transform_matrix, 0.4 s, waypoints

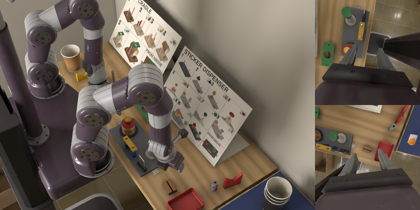R 314 -264 196, 31 15 -94, 43 -90 0, 60. L 233 51 189, 1 -41 -91, -100 -2 0, 60. Base. Camera -166 -949 1504, 34 55 -76, 85 -53 -1
right matrix: 0.851 0.427 0.305 0.314 0.400 -0.904 0.149 -0.264 0.340 -0.005 -0.940 0.196; gripper: 0.060
left matrix: 0.024 -1.000 0.005 0.233 -0.913 -0.024 -0.407 0.051 0.407 0.005 -0.913 0.189; gripper: 0.060
base: 0.000 0.000 0.000

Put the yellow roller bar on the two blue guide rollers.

done
